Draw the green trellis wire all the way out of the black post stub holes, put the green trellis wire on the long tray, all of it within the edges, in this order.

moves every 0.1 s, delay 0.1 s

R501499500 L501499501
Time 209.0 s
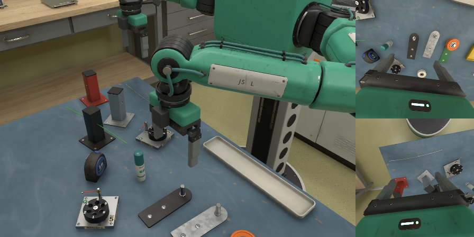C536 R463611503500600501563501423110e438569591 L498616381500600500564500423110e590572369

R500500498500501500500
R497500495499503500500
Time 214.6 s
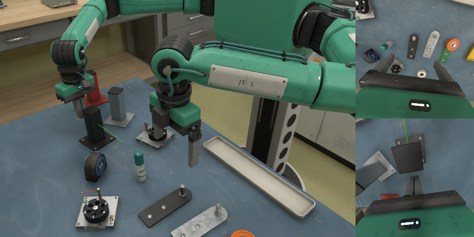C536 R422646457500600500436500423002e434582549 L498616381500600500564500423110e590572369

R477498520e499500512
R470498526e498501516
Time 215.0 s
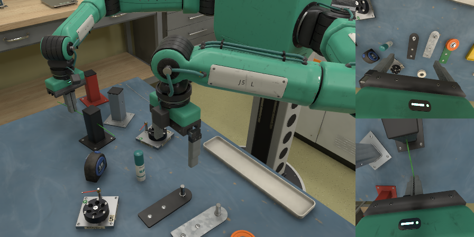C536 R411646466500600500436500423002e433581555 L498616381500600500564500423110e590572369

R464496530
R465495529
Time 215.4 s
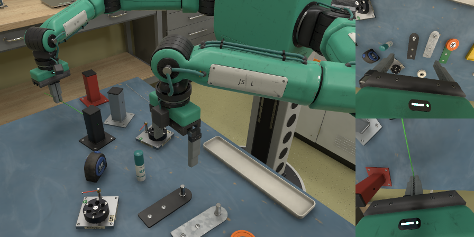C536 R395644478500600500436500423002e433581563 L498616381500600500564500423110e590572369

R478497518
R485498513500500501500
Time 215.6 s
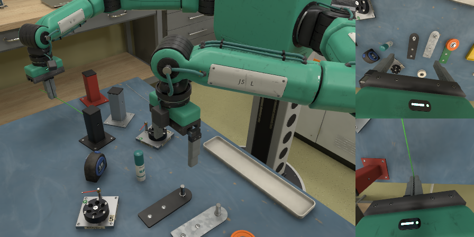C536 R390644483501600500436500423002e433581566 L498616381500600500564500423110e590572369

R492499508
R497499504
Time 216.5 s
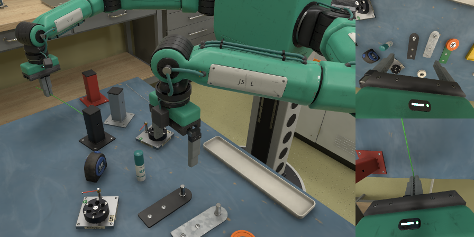C536 R386644486500600500436500423002e433582567 L498616381500600500564500423110e590572369

hold
hold
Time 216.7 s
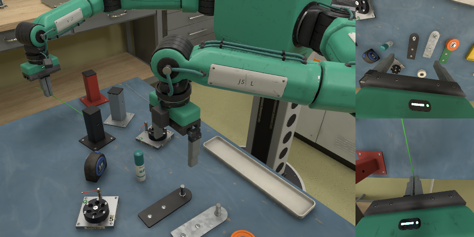C536 R386644486500600500436500423002e433582567 L498616381500600500564500423110e590572369

R502494506
R505489511
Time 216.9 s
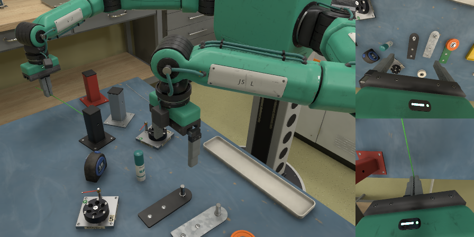C536 R386644486500600500436500423002e433582567 L498616381500600500564500423110e590572369

R514480517
R524473520
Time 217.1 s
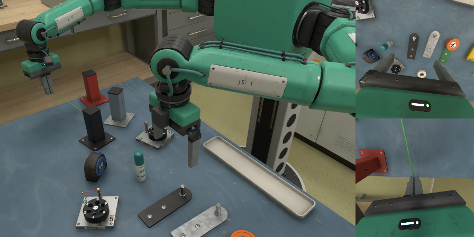C536 R387642488500600500436500423002e433581570 L498616381500600500564500423110e590572369

R536470514500501500500e503487523
R546473504e503487516
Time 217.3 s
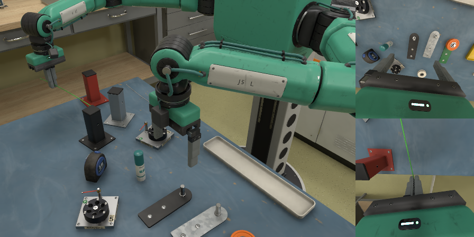C536 R392636492499600500436499423002e434579576 L498616381500600500564500423110e590572369

R552479495501501499500e502489507
R554483488
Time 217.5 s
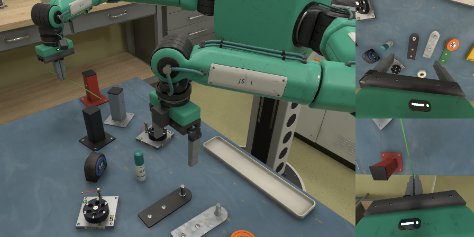C536 R401631493499600500435499424002e435576581 L498615381500600500564500423110e590572369

R554487483500501499500
R553490481500502499500
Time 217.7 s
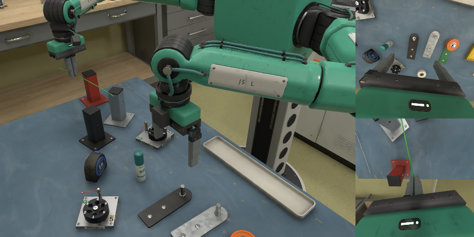C536 R412627491499600500435500424002e435574581 L498616381500600500564500423110e590572369

R553492479
R553494477500501500500
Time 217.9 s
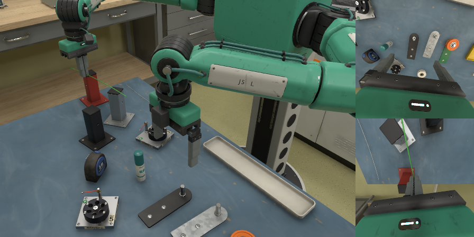C536 R423625486499600500434500425002e435573579 L498616381500600500564500423110e590572369

R552496476500501500500
R551498476500501499500e499493469
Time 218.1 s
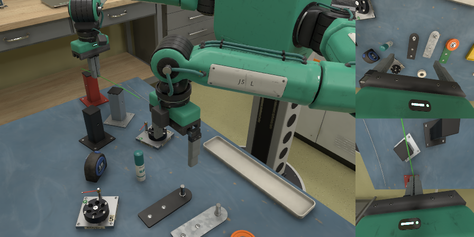C536 R434624481499600500433500425002e434572575 L498616381500600500564500423110e590572369

R551499475500501499500e499494467
R551500475500502500500e500498463
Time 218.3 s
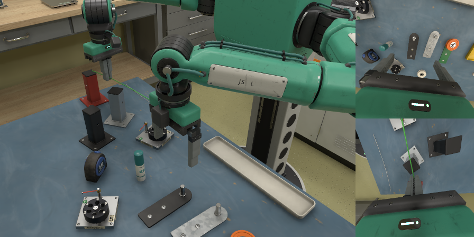C536 R445624476499600500433500426002e434570568 L498616381500600500564500423110e590572369

R550501475e502498460
R550503474500501499500e504498458
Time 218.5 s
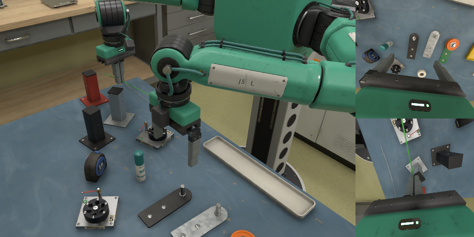C536 R455624470499600500432500427002e434569561 L498615381500600500564500423110e590571369

R549503474500501499500
R549504474500502500500
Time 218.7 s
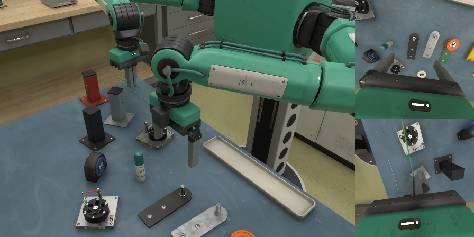C536 R466624464499600501431500428002e435569552 L498616381500600500564500423110e590572369

R549505474
R549506473499501499500
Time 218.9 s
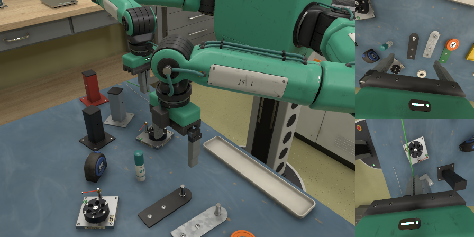C536 R476626458499600501430500429002e436568542 L498616381500600500564500423110e590572369

R548507473499502499500
R547508474
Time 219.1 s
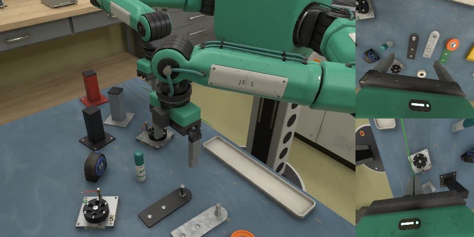C536 R487627452500600501429500429002e439569532 L498616381500600500564500423110e590572369

R547510474500502500500e522502454
R548511474
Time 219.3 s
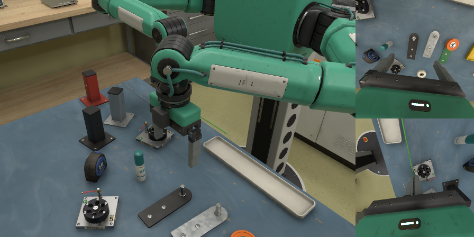C536 R497629446500600501428500430002e443570521 L498616381500600500564500423110e590572369

R547512474499502500500
R546514475499502500500
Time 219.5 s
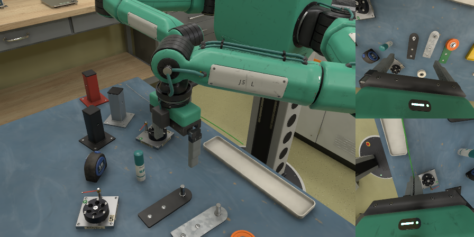C536 R507631440500600501428500431002e449570511 L498616381500600500564500423110e590572369

R545516475499502500500
R545518476500502500500
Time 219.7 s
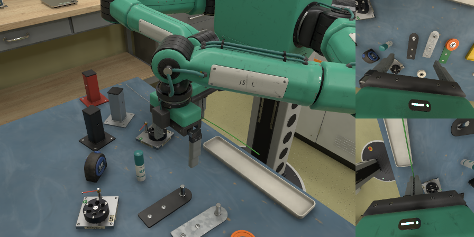C536 R517635434499600501426500432002e455571502 L498616381500600500564500423110e590572369

R544520477500502499500
R540522479499503499500
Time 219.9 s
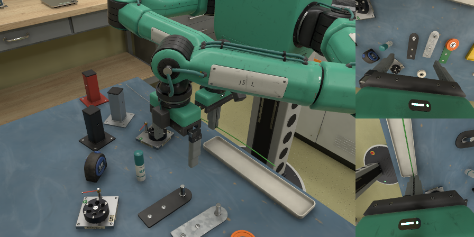C536 R527639428499600501425500433002e462574493 L498616381500600500564500423110e590572369

R532522484499503500500
R524521489499502500500
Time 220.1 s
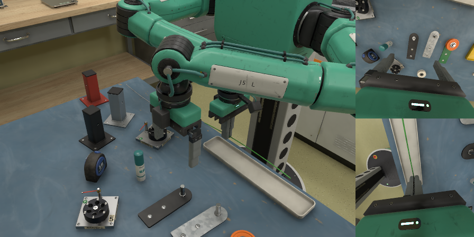C536 R535644423500600501424501435002e469577487 L498616381500600500564500423110e590572369

R516515493
R509510497499501500500
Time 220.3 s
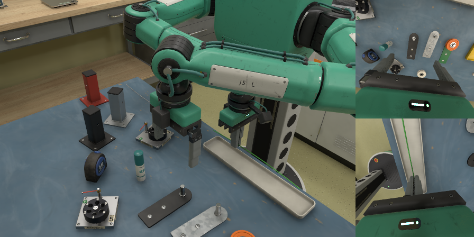C536 R541648420499600501423500436002e474580483 L498616381500600500564500423110e590571369

hold
hold
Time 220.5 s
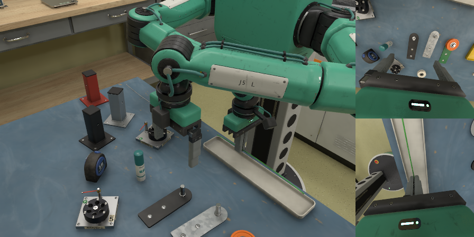C536 R543651419499600501423500437002e476581481 L498616381500600500564500423110e590571369

R500499501
hold
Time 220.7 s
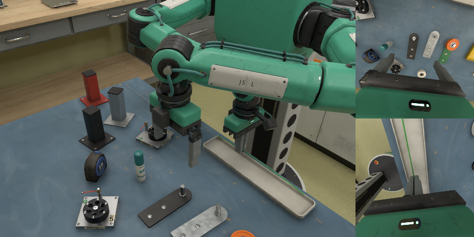C536 R543651419499600500422500437002e476582481 L498616381500600500564500423110e590571369

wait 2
R499499502
R499499503
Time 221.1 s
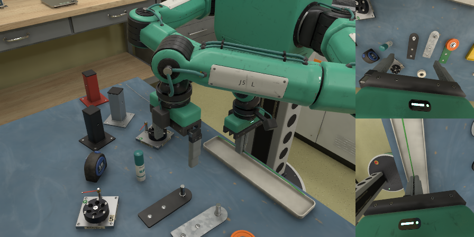C536 R543651419499600500422500437002e476582481 L498616381500600500564500423110e590572369

hold
hold
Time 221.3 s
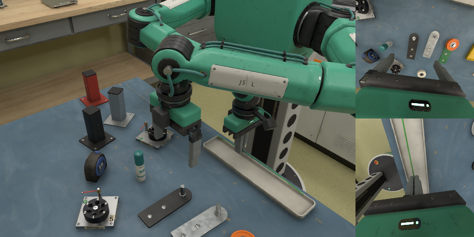C536 R543651419499600500422500437002e475582481 L498616381500600500564500423110e590572369

R500499501
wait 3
R499504500
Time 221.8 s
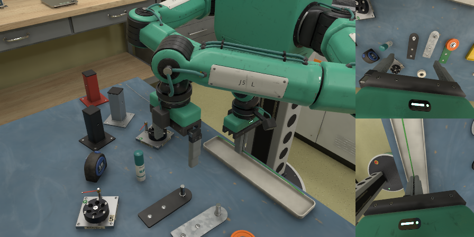C536 R543651419499600500422500437002e475582481 L498616381500600500564500423110e590572369

R498510499
R499516498
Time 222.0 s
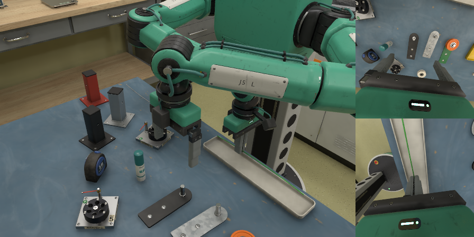C536 R543652419499600500422500437002e475582481 L498616381500600500564500423110e590571369

R499519499
R499515500
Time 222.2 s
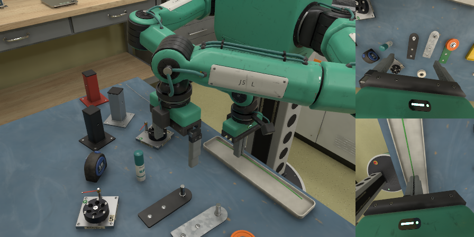C536 R542656418499600500422500437002e476584481 L498616381500600500564500423110e590572369

R500509500
R500504501
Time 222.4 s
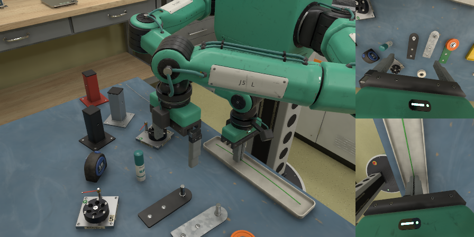C536 R542659418499600500422500437002e476586481 L498616381500600500564500423110e590572369

hold
hold
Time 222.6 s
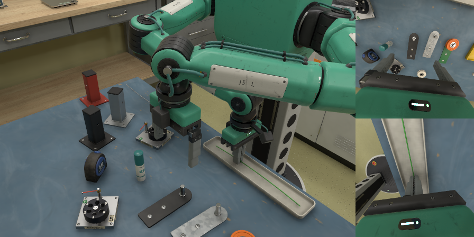C536 R542661418499600500422500437002e476587481 L498616381500600500564500423110e590571369

hold
R500498501500500500520
hold
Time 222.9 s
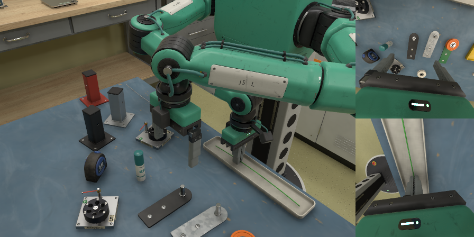C536 R542661418499600500422500437002e476587481 L498616381500600500564500423110e590571369

hold
hold
